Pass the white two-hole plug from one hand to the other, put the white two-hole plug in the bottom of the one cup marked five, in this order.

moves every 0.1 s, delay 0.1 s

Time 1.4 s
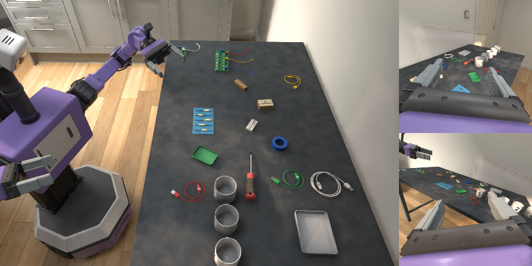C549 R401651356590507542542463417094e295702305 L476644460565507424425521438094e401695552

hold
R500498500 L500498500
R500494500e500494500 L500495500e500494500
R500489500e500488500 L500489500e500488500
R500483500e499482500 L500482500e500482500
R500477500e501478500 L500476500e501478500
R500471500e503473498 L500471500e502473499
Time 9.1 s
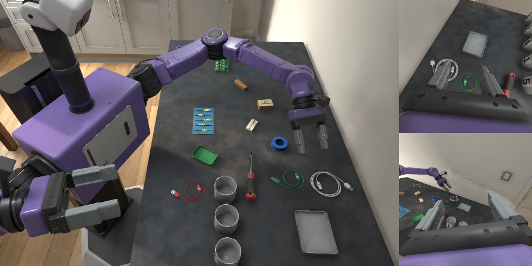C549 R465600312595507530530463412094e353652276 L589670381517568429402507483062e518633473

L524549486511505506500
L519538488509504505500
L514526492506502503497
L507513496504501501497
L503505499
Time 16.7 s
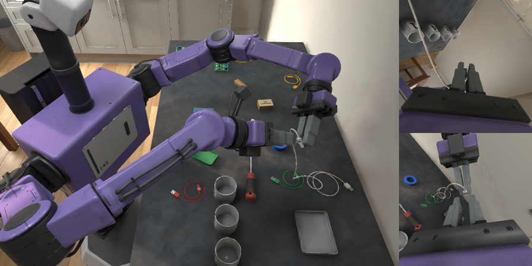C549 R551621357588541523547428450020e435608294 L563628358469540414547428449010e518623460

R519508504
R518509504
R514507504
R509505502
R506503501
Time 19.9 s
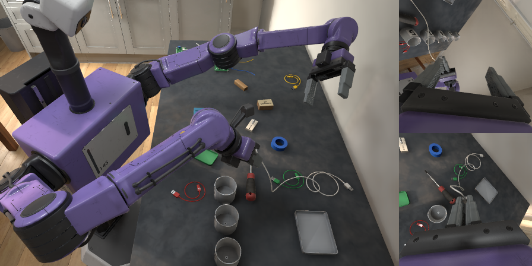C549 R537650361558580516570461440010e439608299 L581619389469540414548428450094e520622451

R475536505501505521500
R475536506501505521500
R475535505501505521500
R475534505501505520500
R479528505501504518500
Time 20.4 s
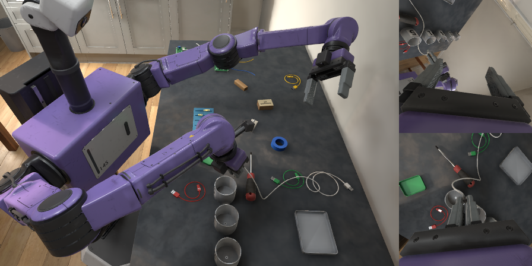C549 R525666363530594513574486434010e444610302 L581619389469540414547428449094e520622451

R484521504500503513500
R490513502500501508500
R495506501500501504500
R498502500
hold
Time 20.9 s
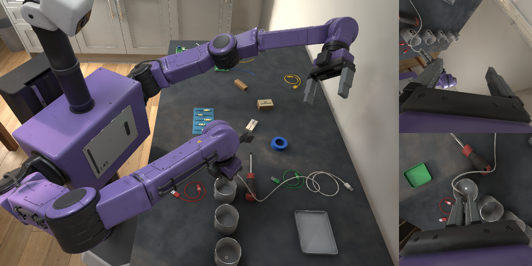C549 R518675364512598513572500431010e447613304 L581619389469540414547428449094e520622451

hold
hold
R501505501
R501512501
R502521502500499500500
R503527502
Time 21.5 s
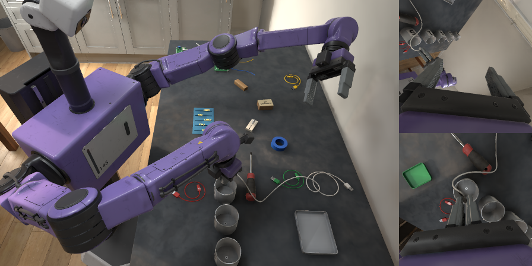C549 R519677365512598513572500431010e448614304 L581619389469540414547428449094e520622451

R504531503
R504532503
R504531504
R503529504
R503524503
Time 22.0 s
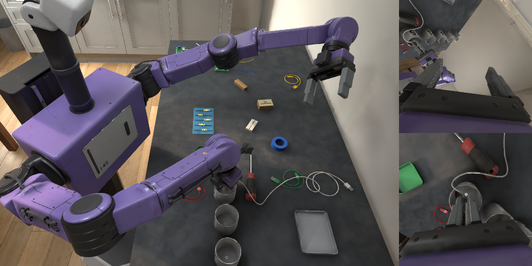C549 R521692366512598513573501431010e452622305 L581619389469540414547428449094e520622451

R502518502
R502512501
R501508501
hold
hold
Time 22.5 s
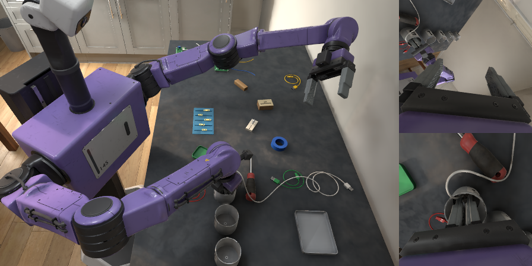C549 R521699367512598513573501431010e454625306 L581619389469540414547428449094e520622451

hold
hold
R500500500499500500510
R500500500499500500507
hold
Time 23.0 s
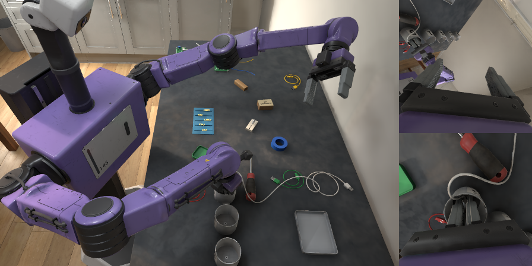C549 R521699367512598513573500431020e454625306 L581619389469540414547428449094e520622451

R499497499
R499493499
R498485498
R497477497
R496468496e490482497
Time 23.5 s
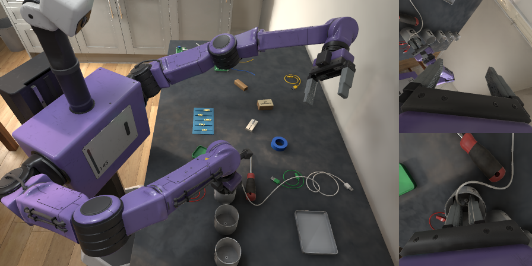C549 R521697367512599512573500431017e453623306 L581619389469540414547428449094e520622451

R495461495500500500519e488479497
R492458496501500499500e485478494
R489458498503500498532
R482459503506500495500
R476461509509500492500
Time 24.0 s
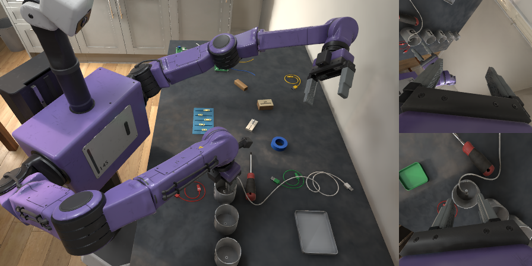C549 R518678365514598515573500431060e446613302 L581619389469540414547428449094e520622451

R473467511510500490500
R476474510509500491500
R484484507507500494500
R493492504
hold
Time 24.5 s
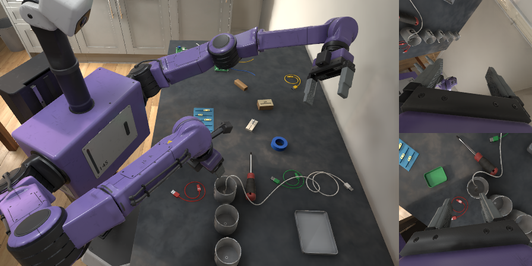C549 R508666369526593526572499431060e437611293 L581619389469540414547428449094e520622451

hold
hold
hold
hold
hold
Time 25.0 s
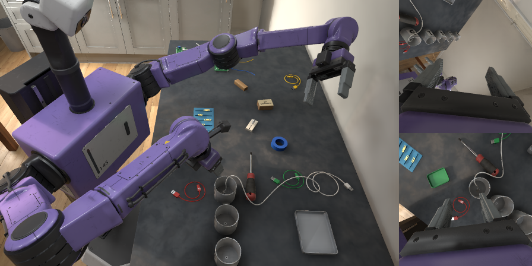C549 R508666369526593527572500431060e437611292 L581619389469540414547428449094e520622451

hold
hold
hold
hold
hold
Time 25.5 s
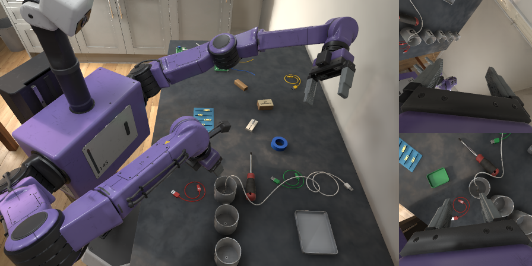C549 R508666369526593527572500431060e437611292 L581619389469540414547428449094e520622451

hold
hold
hold
hold
hold
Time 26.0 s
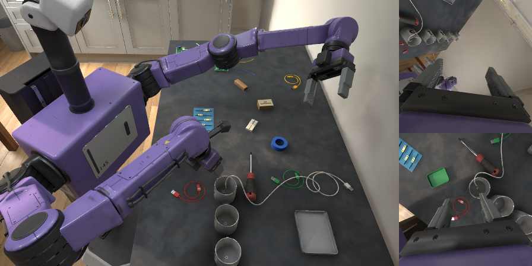C549 R508666369526593527572500431060e437611292 L581619389469540414547428449094e520622451

done
